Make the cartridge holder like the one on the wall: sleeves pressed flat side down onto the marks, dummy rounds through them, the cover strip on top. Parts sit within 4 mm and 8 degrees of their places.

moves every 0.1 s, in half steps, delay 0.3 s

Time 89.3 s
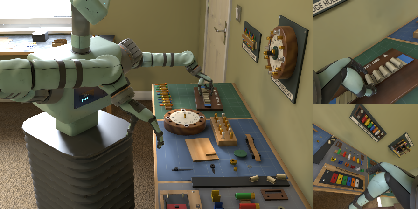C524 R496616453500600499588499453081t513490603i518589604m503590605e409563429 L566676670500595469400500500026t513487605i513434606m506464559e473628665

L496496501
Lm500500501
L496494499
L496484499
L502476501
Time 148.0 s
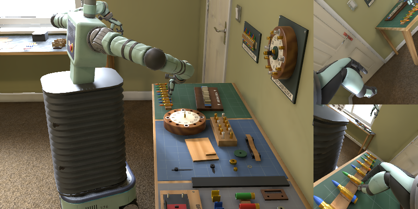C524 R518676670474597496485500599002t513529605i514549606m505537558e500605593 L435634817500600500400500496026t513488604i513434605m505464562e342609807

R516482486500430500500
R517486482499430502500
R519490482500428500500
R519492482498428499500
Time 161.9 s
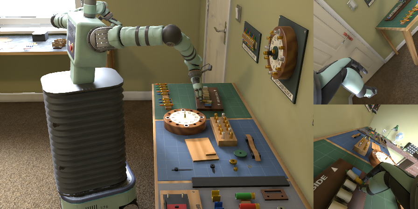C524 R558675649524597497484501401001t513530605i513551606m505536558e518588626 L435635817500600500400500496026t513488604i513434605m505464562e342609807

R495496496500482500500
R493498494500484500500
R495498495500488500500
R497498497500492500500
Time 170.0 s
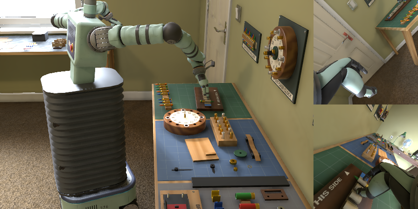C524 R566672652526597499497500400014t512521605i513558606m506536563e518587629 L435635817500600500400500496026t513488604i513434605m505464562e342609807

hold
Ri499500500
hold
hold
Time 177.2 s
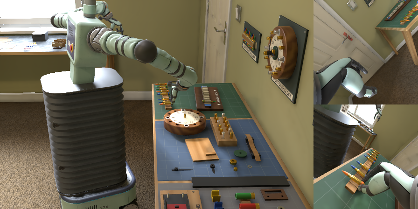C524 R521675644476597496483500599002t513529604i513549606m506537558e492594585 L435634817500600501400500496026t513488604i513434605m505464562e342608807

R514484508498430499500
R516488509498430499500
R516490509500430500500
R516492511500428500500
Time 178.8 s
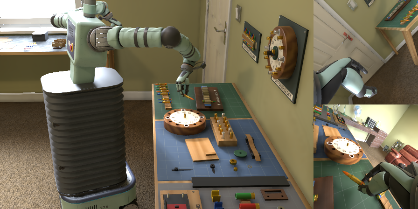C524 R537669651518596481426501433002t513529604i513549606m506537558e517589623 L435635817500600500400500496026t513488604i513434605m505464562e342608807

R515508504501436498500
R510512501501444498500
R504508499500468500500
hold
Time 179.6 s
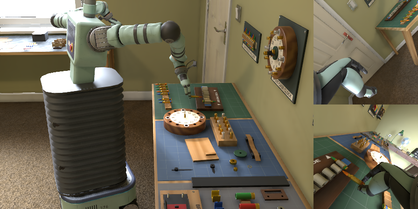C524 R543672653526597499497500400002t513529604i513549606m506537558e516584624 L435634817500600500400500496026t513488604i513434605m505464562e342608807

hold
R502504501500506500500
R504512501501512502500
R510512501501510502500
R515508498500504500500
R518504496499500498500
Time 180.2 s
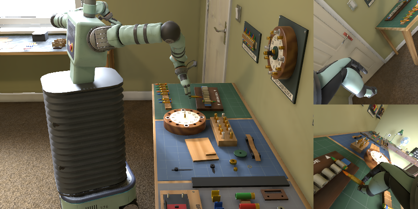C524 R543672653526597499495500400002t513529604i513549606m506537558e517585624 L435634817500600500400500496026t513488604i513434605m505464562e342608807

R519502497501500496500
R521500498501500496500
R521500498499500496500
R518500496
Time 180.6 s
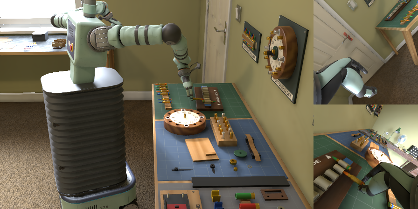C524 R547675653525597497491500400002t513529604i513549606m506537558e517587626 L435635817500600500400500496026t513488604i513434605m505464562e342608807

R516498496501500496500
R518498496
R519498497
R515498498501500498500
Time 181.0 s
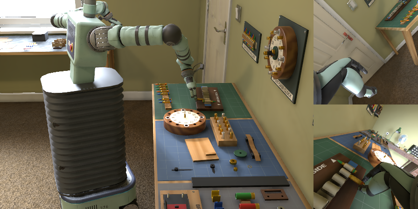C524 R551676653528596497490500400002t513529604i513549606m506537558e518588627 L435635817500600500400500496026t513488604i513434605m505464562e342608807

R511498497
hold
R501496498
hold
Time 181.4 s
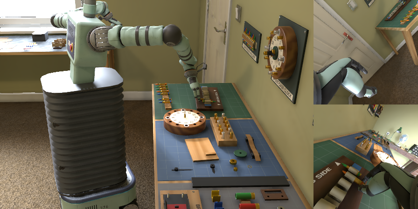C524 R556676653529596498490501400002t513529604i513549606m506537558e518589628 L435635817500600500400500496026t513488604i513434605m505464562e342608807

hold
Rt500503499i500496499m500500499
Rt500501500i500499500
Rt500499500i500501500m500500501
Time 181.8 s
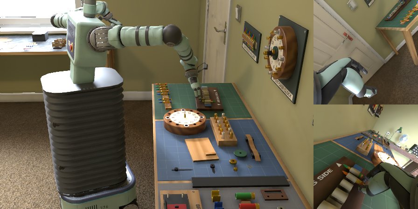C524 R556676653529596498490501400002t513529604i513549606m506537558e518589628 L435635817500600500400500496026t513488604i513434605m505464562e342608807

Rt500499500i500501500m500500501
Rt500498500i500502500
Rt500498500i500503500
Rt500495500i499506500
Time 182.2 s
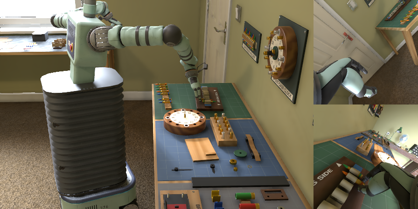C524 R556676653529596498490501400004t513527605i513550606m506537558e518589628 L435635817500600500400500496026t513488604i513434605m505464562e342608807

Rt500495500i499506500m500500502
hold
hold
Rm500500502
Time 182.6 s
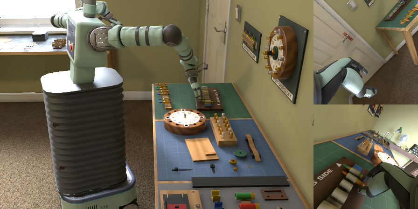C524 R556676653529596498490501400009t512524605i513554606m506537559e518589628 L435635817500600500400500496026t513488604i513434605m505464562e342608807

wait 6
R496498499
R490498499
R480498499
R472498503
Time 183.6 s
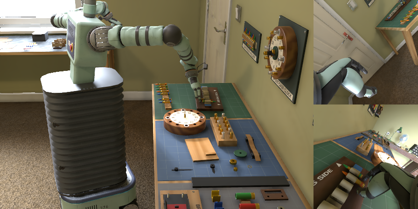C524 R556676653529596498490501400013t512521605i512557606m506537562e518589628 L435635817500600500400500496026t513488604i513434605m505464562e342608807

R481498518
R497500528
R511500520
R519498505
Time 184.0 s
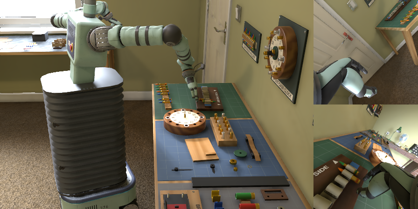C524 R552676654530595498490501400013t512521605i512557606m506537562e518588627 L435634817500600500400500496026t513488604i513434605m505464562e342608807

R519496497
R516498496
R509498496
R505498497
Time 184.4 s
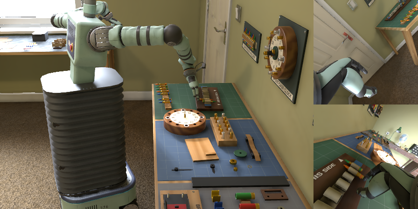C524 R555676658529596498490501400013t512521605i512557606m506537562e519589631 L435635817500600500400500496026t513488604i513434605m505464562e342608807

R502496499
hold
hold
R499498498
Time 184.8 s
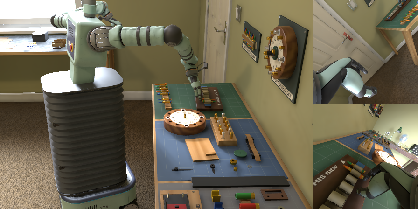C524 R557676657529596498490501400013t512521605i512557606m506537562e519590631 L435635817500600500400500496026t513488604i513434605m505464562e342608807

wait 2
R494492498
R490484499500502500500
R488474499500514500500
R486466498500530500500
R480472499500548500500
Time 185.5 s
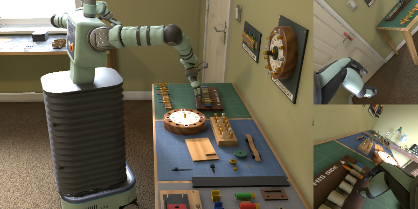C524 R557675657529596498490501400013t512521605i512557606m506537562e519589631 L435635817500600500400500496026t513488604i513434605m505464562e342608807

R474486497499562502500
R472494497501566502500
R470494496501568502500
R470494496500568500500
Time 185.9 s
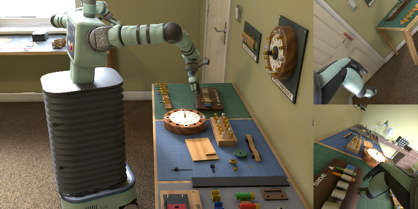C524 R553670657528595490463501407013t512521605i512557606m506537562e519587632 L435635817500600500400500496026t513488604i513434605m505464562e342608807

R469496494500566500500
R469496494502566501500
R471498494501568502500
R471498494501566502500
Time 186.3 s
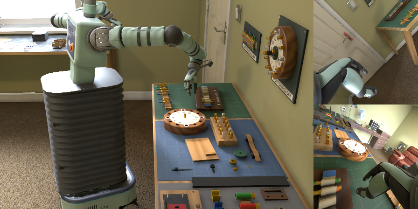C524 R546669656518596478421501439013t512521605i512557606m506537562e519591632 L435635817500600500400500496026t513488604i513434605m505464562e342608807

R471498494502566501500
R471498494502566501500
R471500492502568501500
R471500492502568501500
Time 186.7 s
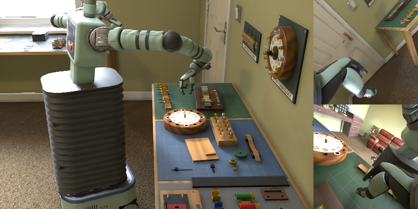C524 R539669655504596472401500486013t512521605i512557606m506537562e518595626 L435635817500600500400500496026t513488604i513434605m505464562e342608807

R471500494502566501500
R469500494502566499500
R469502492502568499500
R469504492502568501500
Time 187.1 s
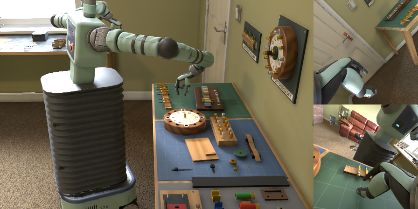C524 R532669655490596475407500537013t512521605i512557606m506537562e514600614 L435634817500600500400500496026t513488604i513434605m505464562e342608807

R469506494502566501500
R471508494502566501500
R473512493502566499500
R479518494502562499500
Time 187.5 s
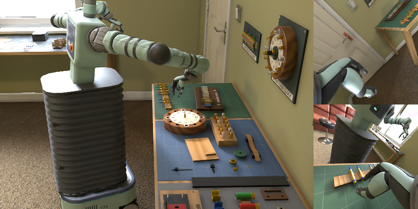C524 R526670654480596483438500578013t512521605i512557606m506537562e505601599 L435634817500600500400500496026t513488604i513434605m505464562e342608807

R485522496502554501500
R492514498500532500500
hold
R498498499
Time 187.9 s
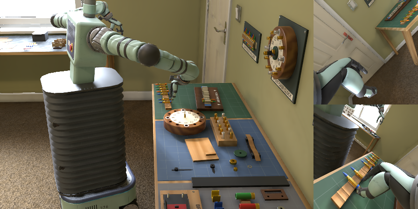C524 R520674653475597496482500598013t512521605i512558606m506537562e495599587 L435634817500600500400500496026t513488604i513434605m505464562e342608807

hold
hold
R498514499t500504500i500495500
R498530499500498500500t500506500i501493500
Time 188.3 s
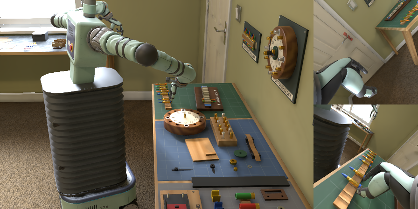C524 R520675653474597498491500600013t512521605i512557606m506537562e492598585 L435635817500600500400500496026t513488604i513434605m505464562e342608807

R498520499i501492500
R500504500t500505500i501492500
Rt500505500i501492500
Rt500505500i501491499
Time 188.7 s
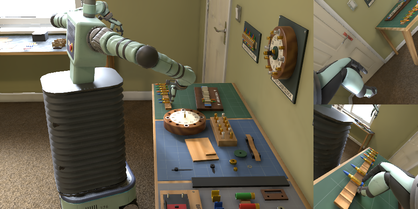C524 R520679653474597498490500600007t512525605i513553606m506537562e493600586 L435634817500600500400500496026t513488604i513434605m505464562e342608807

Rt501504499i501493498
Rt501504498i501493497m500500498
Ri501495498m500500497
R497500497
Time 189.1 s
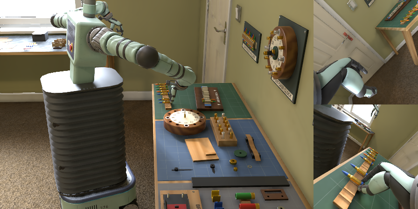C524 R520679653474597498490500600002t512528605i513548607m506537562e493601586 L435635817500600500400500496026t513488604i513434605m505464562e342608807

Rm500500497
R497496497
R499482498500492500500
R501466498500480500500
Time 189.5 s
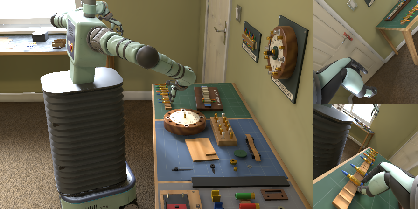C524 R520679653474597497490500600003t513526605i514546606m506537559e493601586 L435635817500600500400500496026t513488604i513434605m505464562e342608807

R502464501500458500500
R503472503500438500500
R509478506500432500500
R514482508500430500500
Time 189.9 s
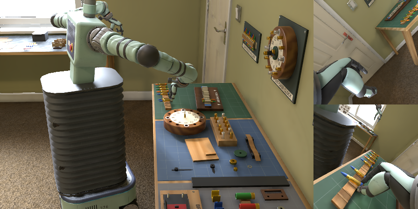C524 R520675653475597494479500598003t513525605i514545606m506537558e494599586 L435634817500600501400500496026t513488604i513434605m505464562e342608807

R515486506498430499500
R517488505498430499500
R517490505500428500500
R517492507500428500500
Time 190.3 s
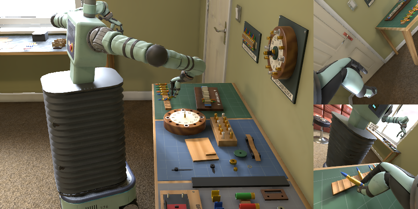C524 R523671654481597483433500574003t513525605i514545606m506537558e502602595 L435634817500600501400500496026t513488604i513434605m505464562e342608807

R519494507499430498500
R519494505499430498500
R517494505498430499500
R517496505498430499500
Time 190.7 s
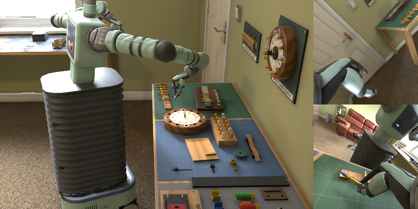C524 R528669655493597476404500528003t513525605i514545606m506537558e511601608 L435634817500600501400500496026t513488604i513434605m505464562e342608807

R517498505500430500500
R518498503500430500500
R518498503501430498500
R518498503501430498500
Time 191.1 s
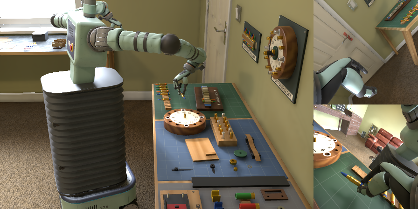C524 R532669656507597475403500475003t513525605i514545606m506537558e516597620 L435635817500600500400500496026t513488604i513434605m505464562e342608807

R520498503500430500500
R520498503500430500500
R518500501501430498500
R518504501501432498500
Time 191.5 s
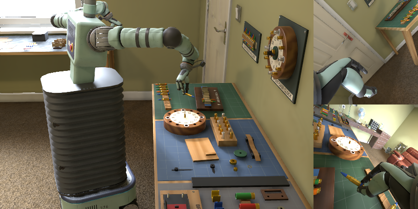C524 R537669657519597482431500428003t513525605i514545606m506537558e518591627 L435635817500600500400500496026t513488604i513434605m505464562e342608807

R515510500500438500500
R511512499500446500500
R505508497501468498500
R501500498501490498500
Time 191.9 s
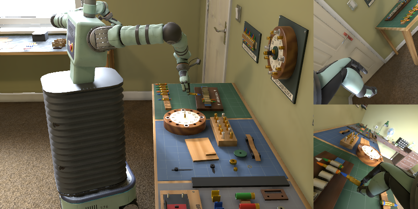C524 R542670659525597494477500403003t513525605i514545606m506537558e518587629 L435635817500600500400500496026t513488604i513434605m505464562e342608807

hold
hold
hold
hold
